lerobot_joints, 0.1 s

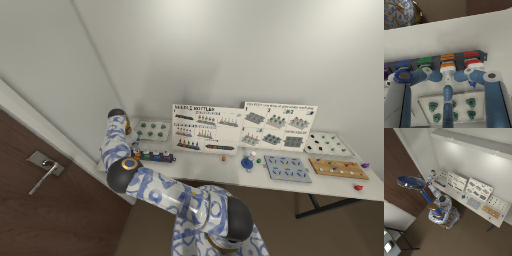R joints -69 69 -68 64 62 82 -23, 513 380 867, -1 0 -100, 83 56 -1, 24, tips 0 -20 132, 18 10 133, -17 10 132. Torso joints 484. Base. Camera 18 135 1508, 67 -14 -73, -20 -98 0
{"j1.pos": -69.0, "j2.pos": 69.1, "j3.pos": -68.4, "j4.pos": 64.3, "j5.pos": 61.7, "j6.pos": 81.8, "j7.pos": -23.2, "grip.pos": 17, "thumb_x.pos": 0.0, "thumb_y.pos": -19.9, "thumb_z.pos": 132.2, "index_x.pos": 17.6, "index_y.pos": 10.3, "index_z.pos": 132.7, "middle_x.pos": -17.1, "middle_y.pos": 9.8, "middle_z.pos": 132.5, "t1.pos": 483.7, "forward.pos": 0.0, "left.pos": 0.0, "turn_left.pos": 0.0}

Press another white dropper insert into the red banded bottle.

{"j1.pos": -69.0, "j2.pos": 68.5, "j3.pos": -70.0, "j4.pos": 63.2, "j5.pos": 61.9, "j6.pos": 83.9, "j7.pos": -26.0, "grip.pos": 17, "thumb_x.pos": 0.0, "thumb_y.pos": -19.9, "thumb_z.pos": 132.2, "index_x.pos": 17.5, "index_y.pos": 10.1, "index_z.pos": 132.5, "middle_x.pos": -16.9, "middle_y.pos": 9.5, "middle_z.pos": 132.5, "t1.pos": 483.4, "forward.pos": 0.1, "left.pos": 0.1, "turn_left.pos": 0.0}
